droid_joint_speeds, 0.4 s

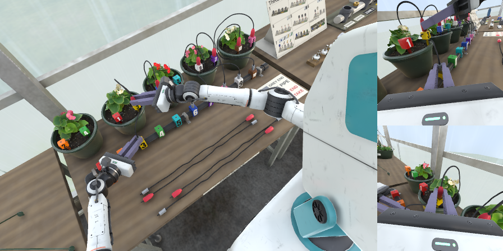R joints 67 15 -65 62 -120 22 1, 756 38 188, 73 62 -28, 65 -76 1, 17. L joints 52 37 -60 62 -43 40 -84, 666 123 74, 49 -82 -28, -86 -51 -1, 13. Torso joints 376. Base. Camera 133 165 813, 49 -28 -83, -63 -77 -12

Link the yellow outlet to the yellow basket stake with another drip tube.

[0.02, -0.01, 0.01, -0.01, 0.00, 0.02, 0.01, 1.00, 0.03, 0.00, -0.01, -0.01, -0.01, 0.02, 0.02, 1.00, -0.003, 0.000, 0.000, 0.000]
